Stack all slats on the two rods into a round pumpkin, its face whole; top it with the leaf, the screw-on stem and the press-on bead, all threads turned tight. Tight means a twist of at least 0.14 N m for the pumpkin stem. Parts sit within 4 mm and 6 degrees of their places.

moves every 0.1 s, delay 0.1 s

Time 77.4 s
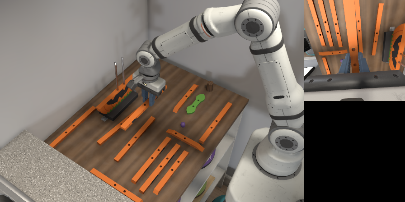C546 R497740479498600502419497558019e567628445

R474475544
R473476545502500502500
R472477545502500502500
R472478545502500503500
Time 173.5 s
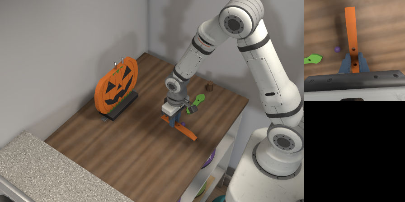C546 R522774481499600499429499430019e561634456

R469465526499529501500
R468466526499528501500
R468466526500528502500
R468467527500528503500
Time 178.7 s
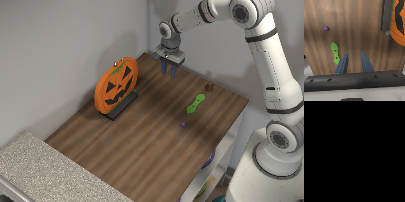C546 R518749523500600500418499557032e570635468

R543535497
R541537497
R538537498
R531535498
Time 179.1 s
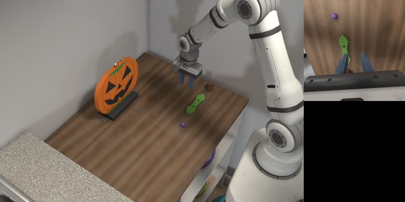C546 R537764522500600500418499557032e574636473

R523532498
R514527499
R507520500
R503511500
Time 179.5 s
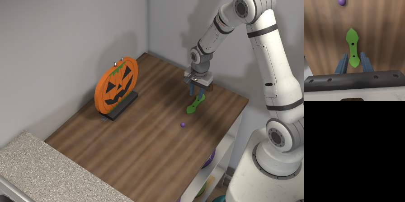C546 R549779521500600500418500557032e574640481

hold
hold
hold
hold
R500510500
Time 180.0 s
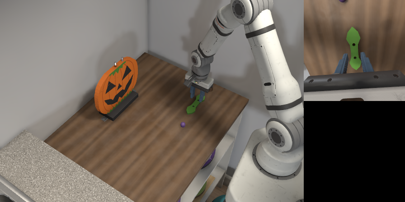C546 R550782521500600500418500557032e573642482

R500519500
R499521501
R500515500
R500509500
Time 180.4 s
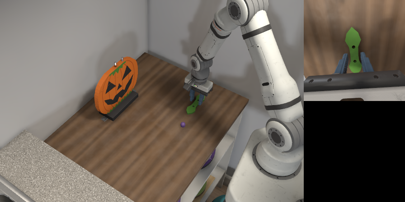C546 R550788521500600500418500557032e571646486

R500505500500500500481
hold
R500501500
hold
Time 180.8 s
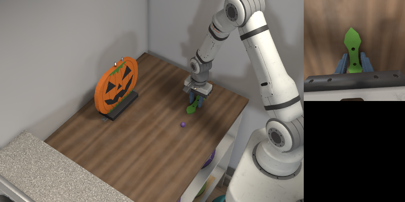C546 R550791521500600500418500557030e570648488

hold
hold
R498487500
R493472500
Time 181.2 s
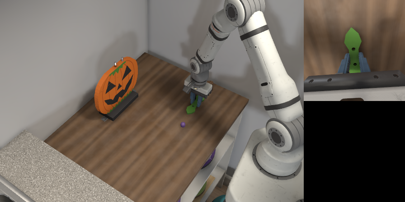C546 R550791521500600500418500557022e570648488

R483461500
R472458501500500501500
R464458503
R461460502501500501500
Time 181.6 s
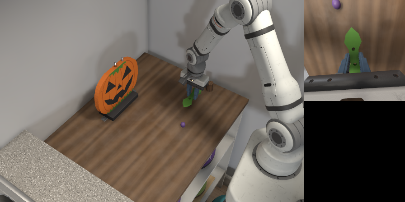C546 R543777522500600501418499557022e572640479

R460461502501500502500
R459461502501500502500
R459462502501500502500
R458463502501500502500
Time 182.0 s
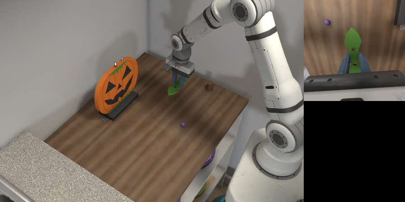C546 R526760522498600502418497557022e570636471

R457464502501500502500
R457465503501500502500
R457466503
R456466503501500502500
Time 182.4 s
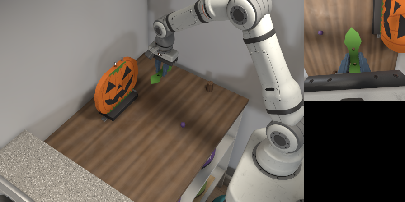C546 R509745523495600504418494557022e567635466

R455467503
R454468502501500502500
R453471502501500502500
R454474503
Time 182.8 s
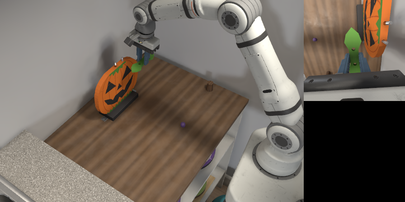C546 R490731524493600505418492557022e560639466

R458482502501500501500
R463491502501500501500
R475502501
R486510501
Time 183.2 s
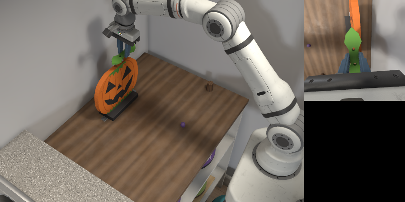C546 R472723525492600506418490557022e551647468

R495509500
hold
R500500500
hold
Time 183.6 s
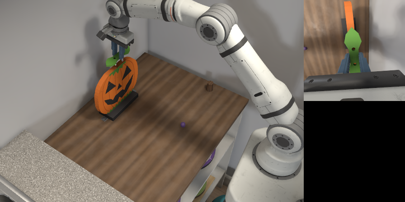C546 R468726525492599506418490557022e548650468

hold
R501504500
R501508500
R501512500500501500500
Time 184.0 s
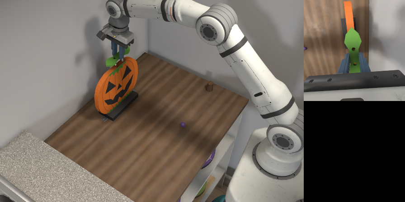C546 R468727525492599506418490557022e548650469

R501512500
R501509500
R501506500
R501505499
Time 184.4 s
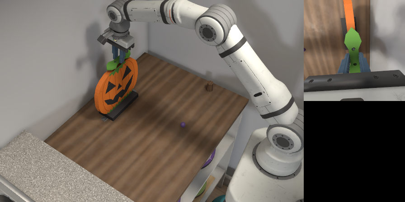C546 R468731525492599506419490558022e547651469

R500505499500500499500
R500505500497500495500
R500506500494500491510
R500505501495500493500
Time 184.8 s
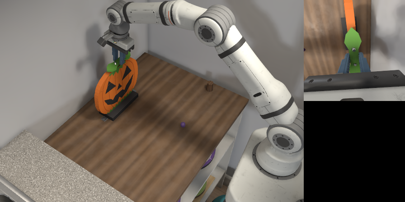C546 R468733525494600505419492558022e546652470

hold
hold
hold
hold
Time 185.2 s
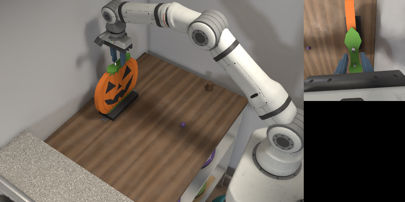C546 R469734525500600501418500558032e543657472

hold
hold
hold
R500485500500500500514
R503471500500499500500
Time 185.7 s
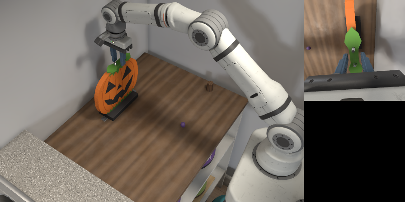C546 R468734525500600501418500558032e543657472

R519470503500495500500
R536481507499489500500
R548496510499480500500
R552509510500472500500
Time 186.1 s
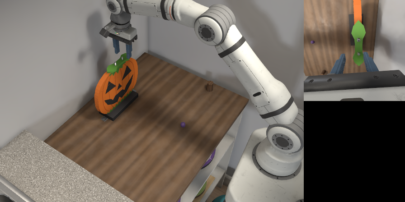C546 R476725526500600500414500551046e549650471

R553518509500467500500
R552522509500465500500
R552524510500465500500
R551525510500465499500
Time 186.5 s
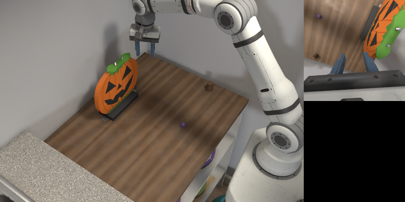C546 R495729530500600500401500516046e561641470

R550525510500465499500
R549526509500464500500
R549527509500464500500
R549529509500465499500
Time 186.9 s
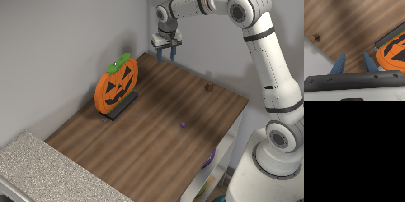C546 R518742535500600500409500459046e570637472

R548530510500465499500
R547530509500464500500
R547530509500464500500
R547531509500465500500
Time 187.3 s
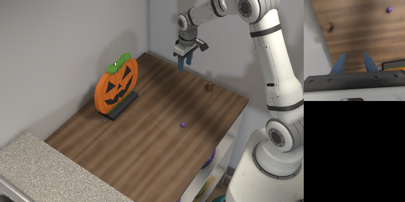C546 R536752539500600500435500424046e577637477

R545532509500468499500
R543532508500471499500
R537530507500479500500
R530527506500488500500
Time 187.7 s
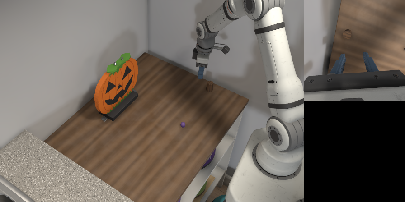C546 R557767543500600500483500402046e582640485

R521522504
R513517502
R506510501
hold
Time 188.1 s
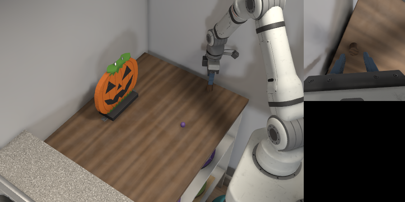C546 R567777545500600500493500400046e585645491

hold
hold
R500509500
R500517500
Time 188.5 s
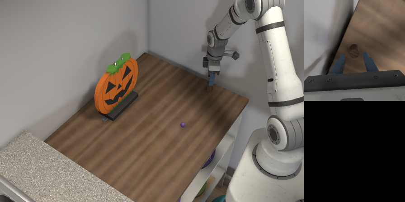C546 R567778545500600500493500400046e585645492

R500522500
R500519500
R500514500
R500507500500499500471
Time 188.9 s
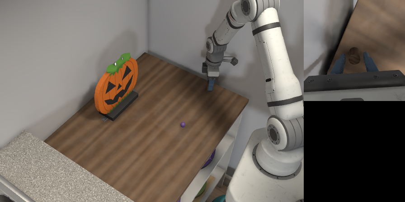C546 R567787545500600500493500400046e584650496

R500503500
R500501500
hold
hold
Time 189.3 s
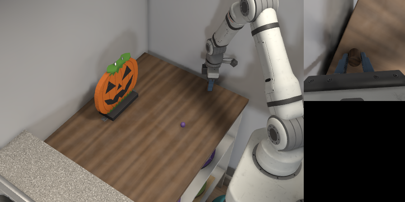C546 R567788545500600500494500400029e584651497

hold
hold
R499485499
R495469498500498500500
R483459496500491500500
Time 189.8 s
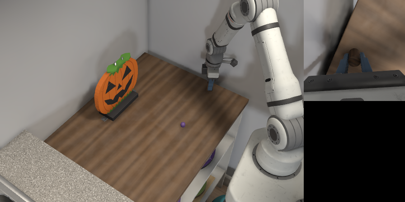C546 R567786545500600500494500400027e584650496

R470458493500484500500
R460460491500475500500
R457462490500468500500
R455465490500464500500
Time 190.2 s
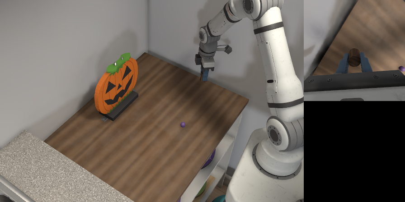C546 R556769543500600500516500401027e582641486

R454467489500463500500
R453468489499463501500
R452469489499464501500
R451471489500464500500
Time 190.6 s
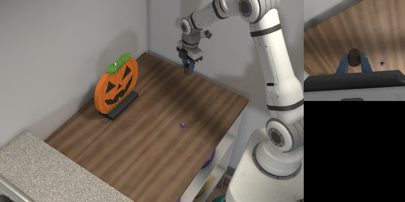C546 R537755538500600500564500423027e576637477

R450472489500464500500
R450472489500464501500
R451473489499463501500
R450474488499463500500
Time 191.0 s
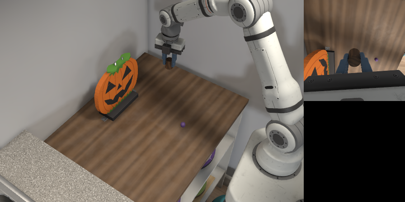C546 R516743533500600500594500465027e569637472

R449475488500464500500
R448476488500464501500
R449477488500464501500
R449478488500467500500
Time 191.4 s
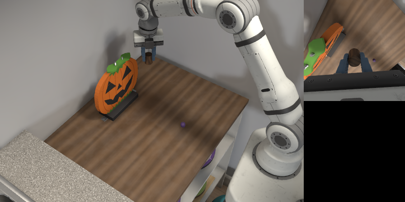C546 R495732528500600500598500518027e560641469

R450480488500471500500
R454485490500479501500
R461490491500488501500
R471497493
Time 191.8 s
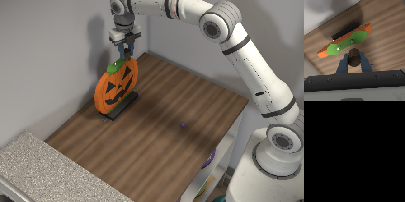C546 R475724523500600500583499556027e549649469

R480502495500499500500
R490503498
hold
hold
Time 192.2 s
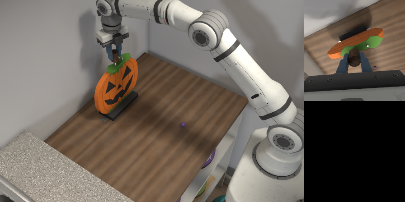C546 R465724520500600500580499560027e542655469

hold
R500500500
hold
R500501500
R500504500
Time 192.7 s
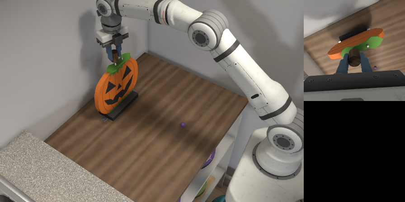C546 R465724520500600500580500560027e542655469

R500506500500502500500
R500506500500506500500
R500504499500510500500
R501503499500515500500
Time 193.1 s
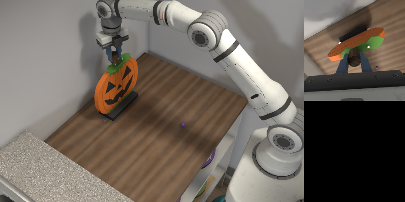C546 R465726520500600500584500555027e542656469

R500503500500518500500
R500503500500519500500
R500501500500515500500
R500500501500508500500
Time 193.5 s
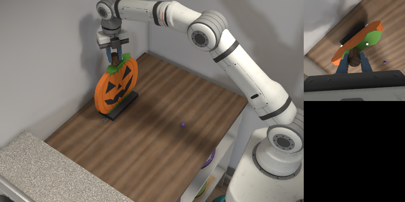C546 R465727520500600500595500533027e542656469

hold
hold
R500502501
R500505501501504501500
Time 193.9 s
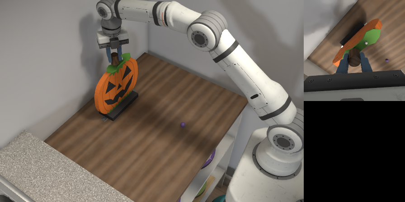C546 R465727520501600500596500529027e542656470

R500504501501523500500
R500501501500544500500
R500501501500555500500
R500501501500558500500
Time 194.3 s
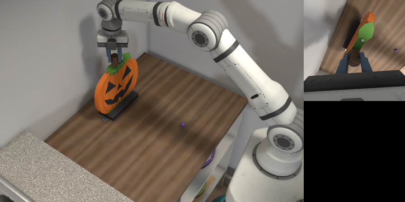C546 R465728520500600500599500487027e542656470

R500501501500559500500
R500501501501559500500
R500501501501558500500
R500501501500558500500
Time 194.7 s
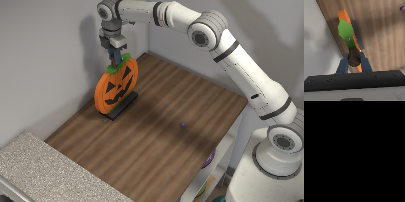C546 R465728520500600500557500418027e542656470

R500501501500558500500
R500501501500558499500
R500501501500558499500
R500501501500558500500
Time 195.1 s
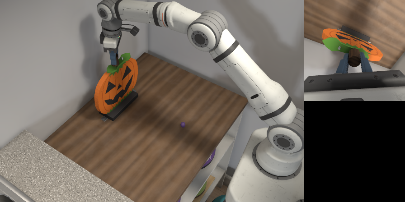C546 R465728520500600500477500403027e542656470

R500501500500558500500
R500500500501558500500
R500500500500559500500
R500500500500559500500
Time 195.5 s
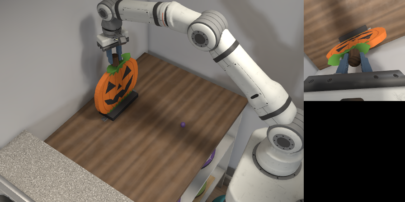C546 R465728520500600500412500452027e542656470

R500500500500558500500
R500500500500558500500
R500500500500558499500
R500500500500558500500
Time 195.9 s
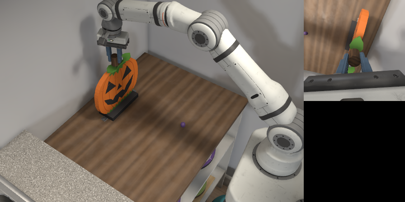C546 R465728520500600500406500533027e542656470

R499500500500558500500
R499500500500558499500
R499500500500558500500
R499500500500555500500
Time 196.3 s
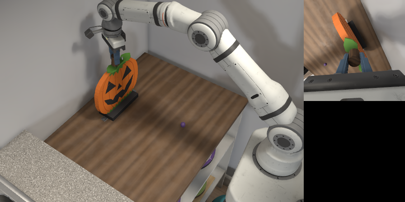C546 R465729520500600500461500592027e542656470

R499500500500535500500
R499500501500514500500
hold
hold
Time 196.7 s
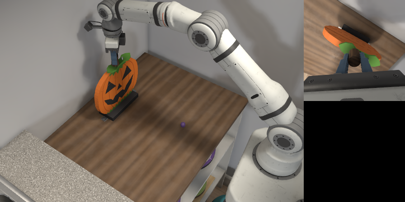C546 R465729520500600500503500600027e542656470

R499500501500499500510
hold
hold
hold
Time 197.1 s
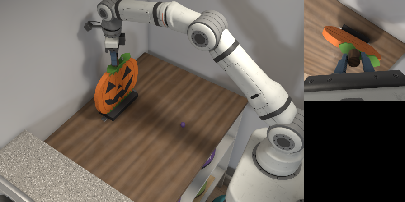C546 R465729521500600500502500600037e542656470

R500499499500496500500
R500500499500477500500
R500500500500456500500
R501500500500445500500
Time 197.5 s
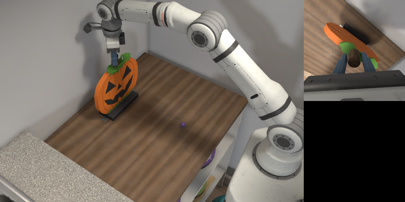C546 R465729520500600500481500598037e542656470

R501499500500443500500
R500499500500443500500
R500500500500443500500
R500500500500443500500
